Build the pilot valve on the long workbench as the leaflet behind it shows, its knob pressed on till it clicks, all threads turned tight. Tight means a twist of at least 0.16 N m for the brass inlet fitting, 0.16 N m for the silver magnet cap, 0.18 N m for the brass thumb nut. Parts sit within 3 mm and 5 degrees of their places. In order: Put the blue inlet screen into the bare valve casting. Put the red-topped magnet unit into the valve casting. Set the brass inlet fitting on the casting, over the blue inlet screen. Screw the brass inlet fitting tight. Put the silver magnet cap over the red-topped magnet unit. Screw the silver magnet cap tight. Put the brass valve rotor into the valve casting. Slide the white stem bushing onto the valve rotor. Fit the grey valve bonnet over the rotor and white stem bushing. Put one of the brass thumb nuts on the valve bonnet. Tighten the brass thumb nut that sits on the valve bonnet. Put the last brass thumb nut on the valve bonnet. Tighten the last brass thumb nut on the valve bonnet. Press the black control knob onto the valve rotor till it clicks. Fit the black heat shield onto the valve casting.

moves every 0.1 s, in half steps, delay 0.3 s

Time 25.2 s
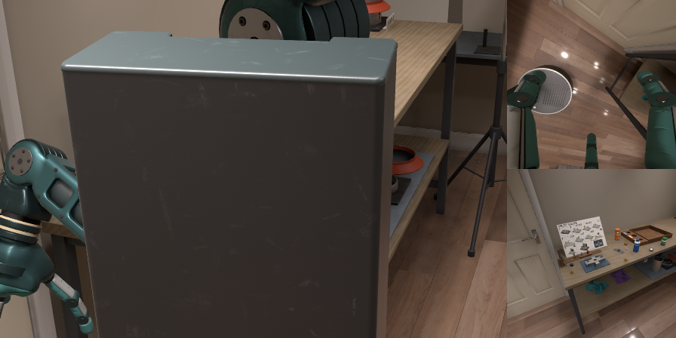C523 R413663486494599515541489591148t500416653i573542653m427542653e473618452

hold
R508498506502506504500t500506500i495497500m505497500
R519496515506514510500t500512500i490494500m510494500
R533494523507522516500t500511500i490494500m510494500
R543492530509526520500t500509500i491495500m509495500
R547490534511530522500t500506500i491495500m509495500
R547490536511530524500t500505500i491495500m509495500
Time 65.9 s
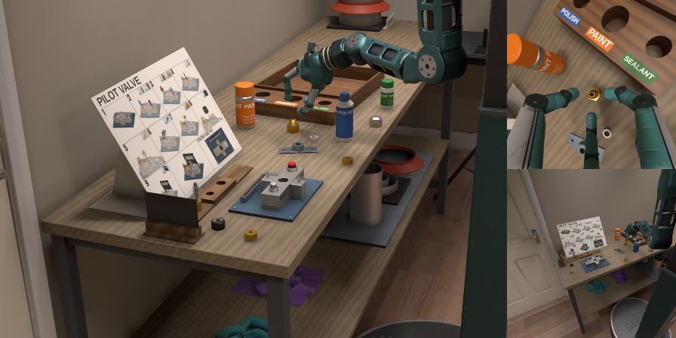C523 R524676757462586534584547475045t500469653i527515652m473515653e599628679

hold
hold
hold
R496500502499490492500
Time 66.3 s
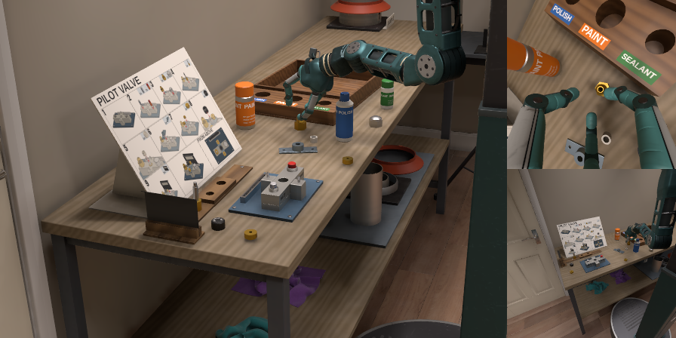C523 R524680758463586535584548473045t500469653i527515652m473515653e599628680

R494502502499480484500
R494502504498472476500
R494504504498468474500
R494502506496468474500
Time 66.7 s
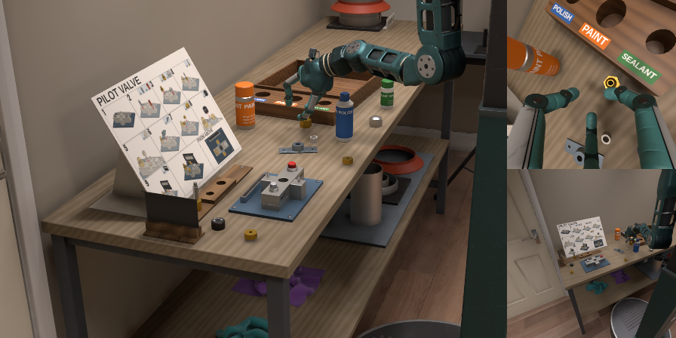C523 R524680758463587534585546475045t500469653i527515652m473515653e598629680

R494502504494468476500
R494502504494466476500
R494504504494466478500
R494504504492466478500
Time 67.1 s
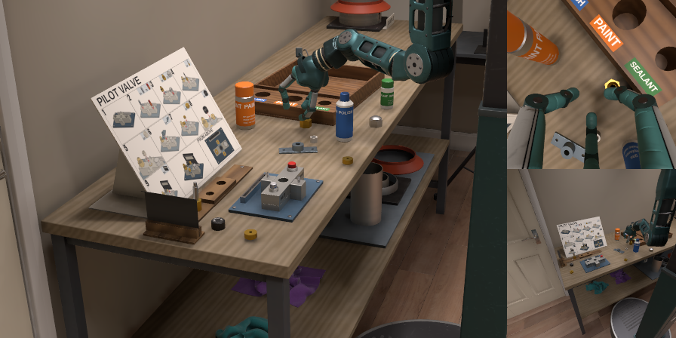C523 R523681758472592526595530493045t500469653i527515652m473515653e593629688

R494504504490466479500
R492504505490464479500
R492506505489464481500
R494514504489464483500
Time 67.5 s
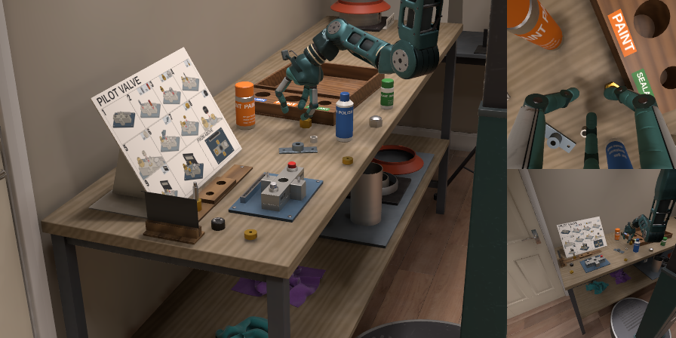C523 R522681759482597517598515516045t500469653i527515652m473515653e587629697

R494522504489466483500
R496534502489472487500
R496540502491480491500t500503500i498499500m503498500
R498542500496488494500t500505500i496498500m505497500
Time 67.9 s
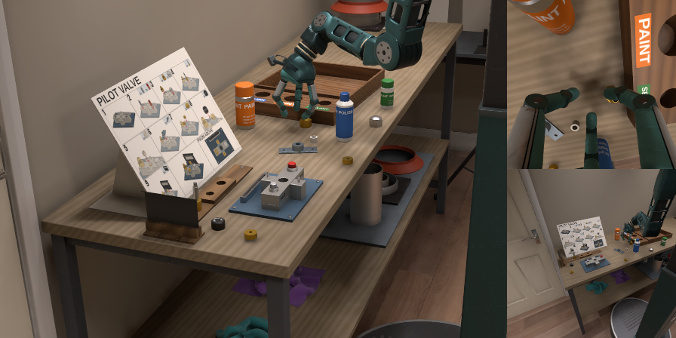C523 R521683760493600507592504539045t500469653i527515652m473515653e579627708

R498536500t500505500i496498500
R500524500500498500500t500505500i496498500m505497500
Rt500505500i496498500m505497500
R500502500t500505500i496498500m505497500
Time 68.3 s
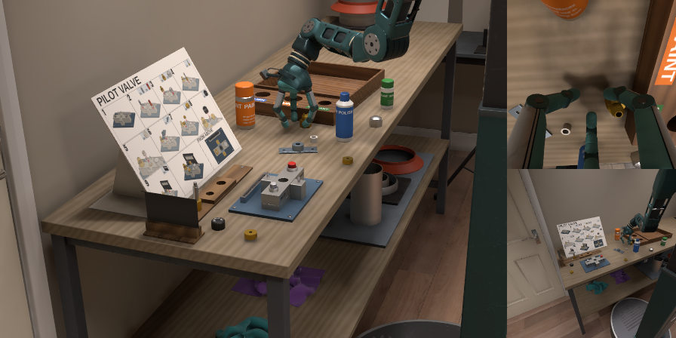C523 R521691760500600500585500553040t500472653i525515652m476514653e573624716

Rt500505500i496498500m505497500
R498502500500500500500t500505500i496498500m505497500
Rt500505500i496498500m505497500
Rt500505500i496498500m505497500
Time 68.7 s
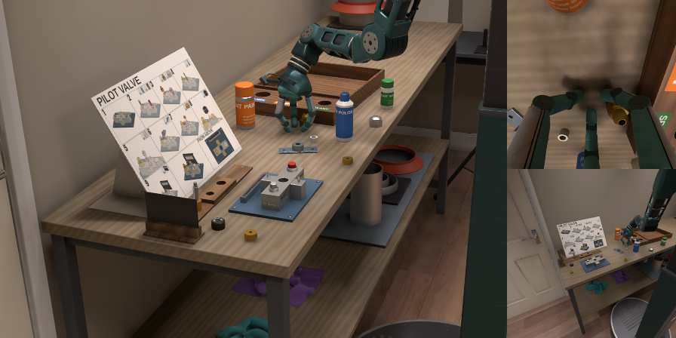C523 R521693760500600500584500554029t500478653i521512652m481511653e573624716

Rt500505500i496497500m505497500
Rt500505500i496497500m505497500
Rt500505500i496497500m505497500
R500500502t500505500i495497500m505497500
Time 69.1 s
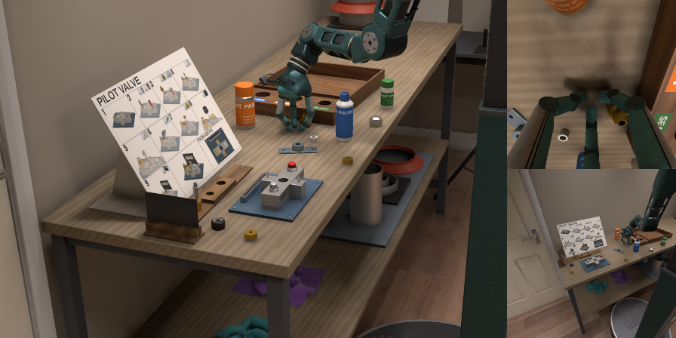C523 R521693760501600500584500554017t500484653i517510652m486508653e573624716

R500488502t500505500i495497500m505497500
R500470502t500496500i501500500m496502500
R502454502500494500500t500489500i507504500m491505500
R508448505500488500500t500484500i512507500m486508500
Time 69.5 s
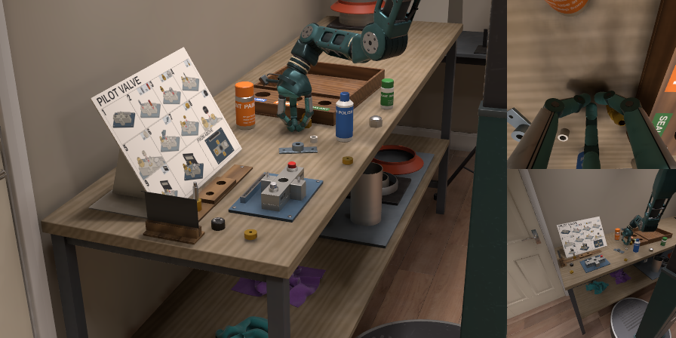C523 R521693760500600500584500554005t500490653i512507653m491505653e573624716

R515450511500478500500t500488500m489506500
R521460518500470500500
R524476520500464500500
R522490520498462500500
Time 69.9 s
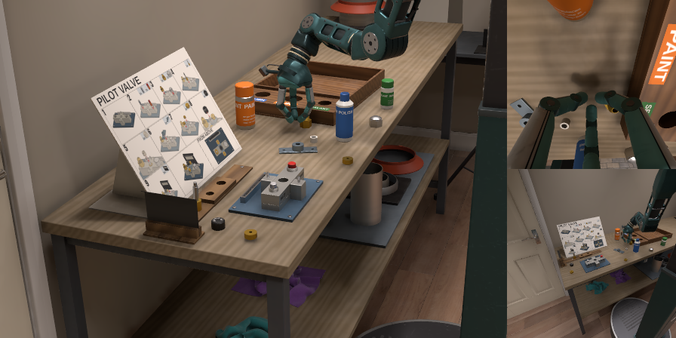C523 R521686760500600500582500557019t500481653i515509653m485508653e573624716

R521498518498462498500
R519498517500466498500
R517500513500478500500
R513500509
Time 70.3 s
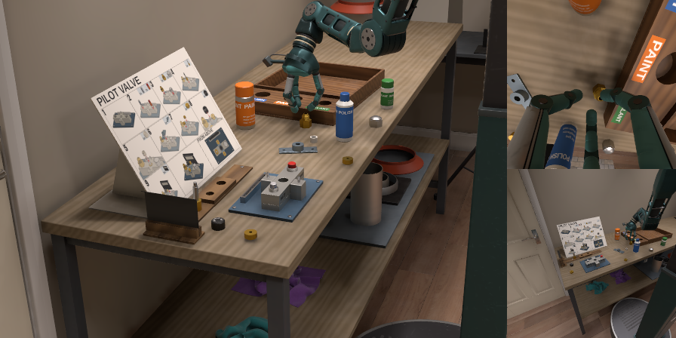C523 R526680764500600500566500575033t500475653i521512653m479512653e572622721

R506500506500498500500
hold
hold
hold
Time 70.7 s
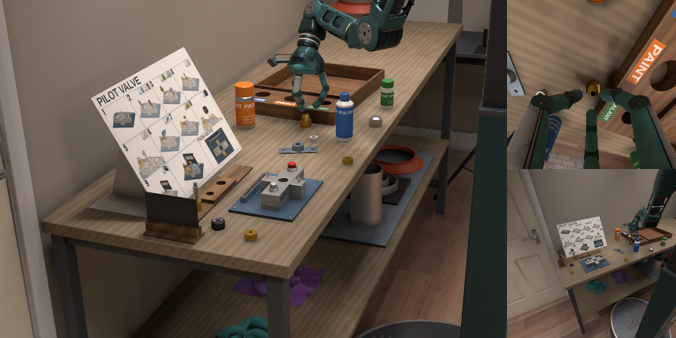C523 R529680767500600500553500585033t500475653i522512653m479512653e571621725

R498512502500498498500
R496522502500494500500
R496530502500494500500
R498532502500494500500t500503500i497498500m503498500
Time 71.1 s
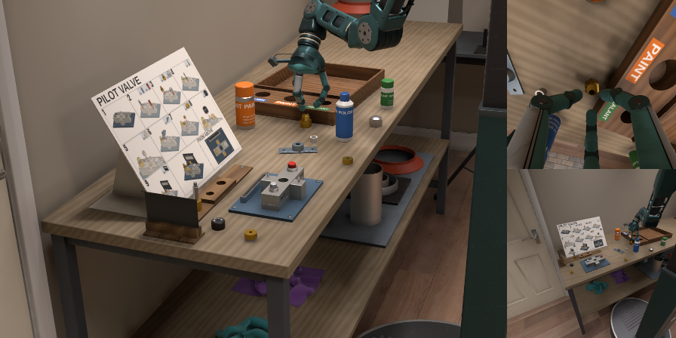C523 R529680767500600500553500585033t500475653i522512653m479512653e571620725

R500530500t500506500i495497500m505497500
R500526500
R500516500502498500500t500506500i495497500m505497500
Rt500506500i495497500m505497500
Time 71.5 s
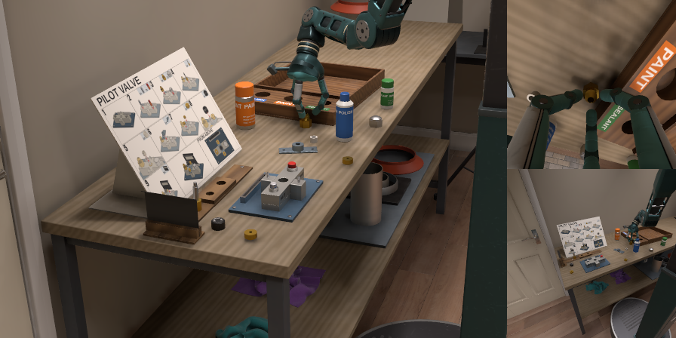C523 R529686768500600500549500587030t500477653i520512653m480512653e570619727

Rt500501500i495497500m505497500
Rt500502499i498499499m502499499
Rt500507496i491495495m509495495
Rt500513494i484491491m515491491
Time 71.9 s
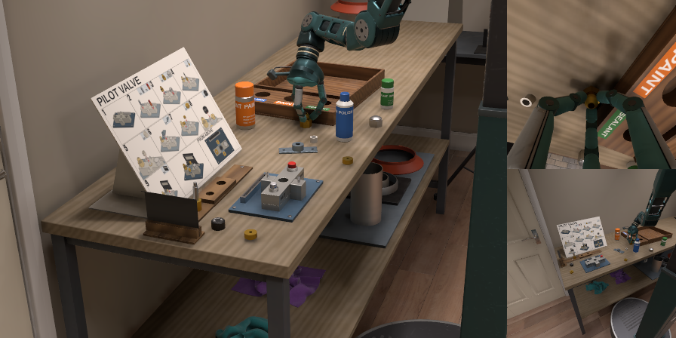C523 R529689768501600500548499588019t500483653i516509653m485509653e570619727

Rt500517492i479488487m520488487
hold
hold
R500486500
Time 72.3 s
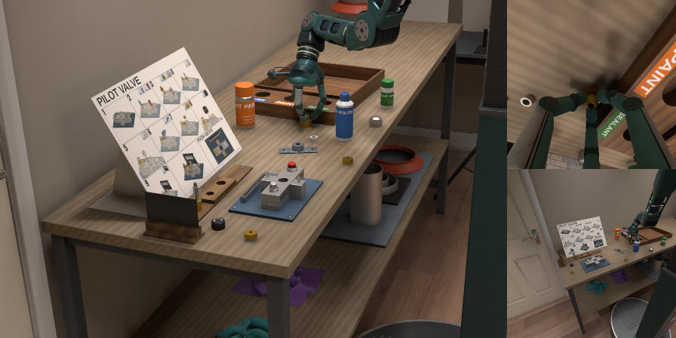C523 R529689768501600500548499588017t500484652i515509653m485509653e570619727

R500470496500498502500t500515492
R493458482505496508500
R485460461509492513500
R475472438515486519500
R468482424522482524500
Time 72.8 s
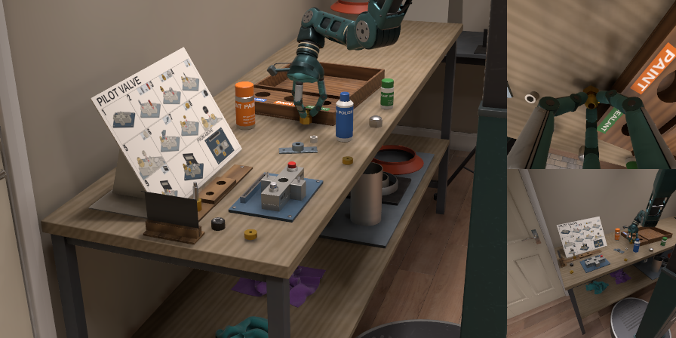C523 R529685767500600501547499588017t500484652i515509653m485509653e570620726

R464488412522480526500
R463490408520480525500
R461490405514476523500
R459490403510472523500
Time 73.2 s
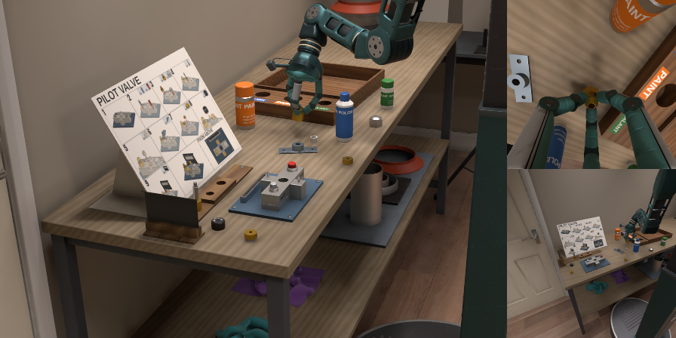C523 R523679755485598512539495592017t500484652i515509653m485509653e576626713

R457488401506470522500
R459490399503472520500
R460488397503472516500
R464490394503470512500
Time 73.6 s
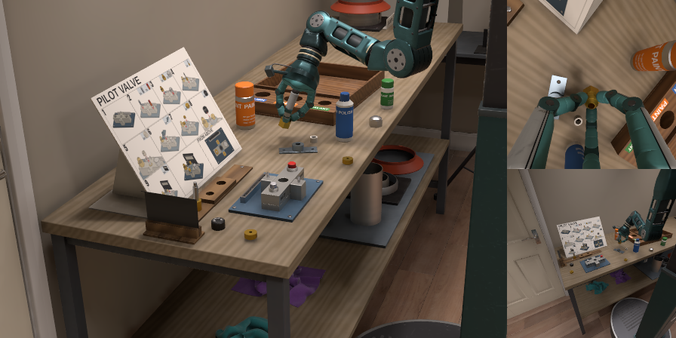C523 R515677738469593518526490596017t500484652i515509653m485509653e584629698

R470488394503470508500
R476488393500470504500
R484488393500470498500
R490488392499470492500
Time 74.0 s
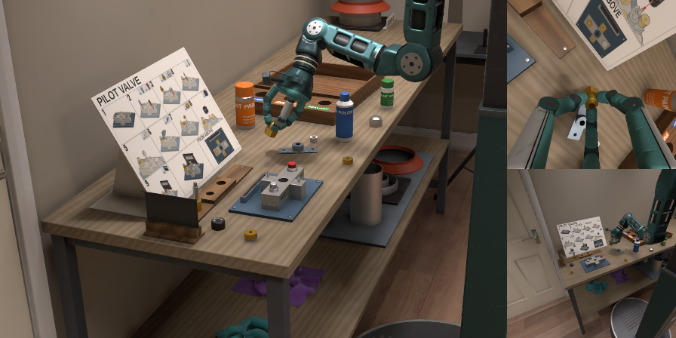C523 R506675714455588512504489599017t500484652i515509653m485509653e589630692

R496488390499470488500
R500488390497470484500
R502488390497472482500
R502486392498472478500
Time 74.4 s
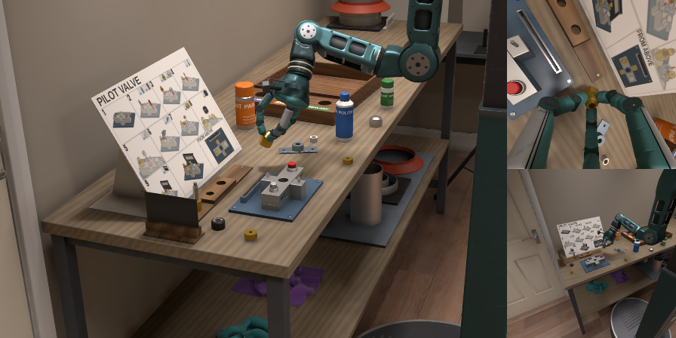C523 R503672692455589503483488598017t500484652i515509653m485509653e590630692

R500486394500474474500
R498486396504476472500
R495488400508478469500
R493490406510480467500
